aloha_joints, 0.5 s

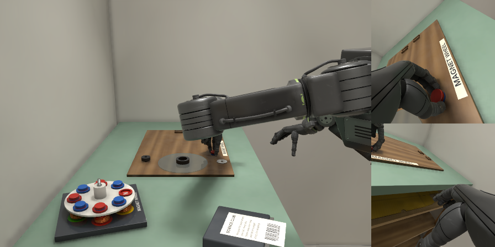R joints -10 12 -7 135 12 -71 23, 431 -147 13, 20 29 -93, 98 -5 20, 81, tips 13 -10 103, 18 89 104, 3 90 105, -11 90 102, -24 88 86. L joints 72 40 -89 101 48 -54 47, 558 96 23, 0 0 -100, -91 42 0, 21, tips 13 -22 104, 20 -56 105, 5 -56 105, -8 -34 55, -18 -33 50. Torso joints 715. Base. Camera -196 848 430, 74 -61 -27, -64 -77 -1
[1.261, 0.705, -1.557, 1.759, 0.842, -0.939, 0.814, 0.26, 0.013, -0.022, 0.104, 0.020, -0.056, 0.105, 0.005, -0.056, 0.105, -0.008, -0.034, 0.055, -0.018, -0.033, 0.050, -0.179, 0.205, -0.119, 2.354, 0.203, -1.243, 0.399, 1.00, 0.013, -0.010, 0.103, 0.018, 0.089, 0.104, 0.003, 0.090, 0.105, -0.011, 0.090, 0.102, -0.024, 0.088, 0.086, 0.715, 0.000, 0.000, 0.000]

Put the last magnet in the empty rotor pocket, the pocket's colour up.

[1.281, 0.718, -1.547, 1.779, 0.864, -0.961, 0.810, 0.04, 0.015, -0.044, 0.097, 0.018, -0.043, 0.101, 0.005, -0.046, 0.101, -0.008, -0.034, 0.051, -0.017, -0.033, 0.046, -0.180, 0.205, -0.119, 2.354, 0.203, -1.243, 0.399, 1.00, 0.013, -0.010, 0.103, 0.018, 0.089, 0.104, 0.003, 0.090, 0.105, -0.011, 0.090, 0.102, -0.024, 0.088, 0.086, 0.715, 0.000, 0.000, 0.000]
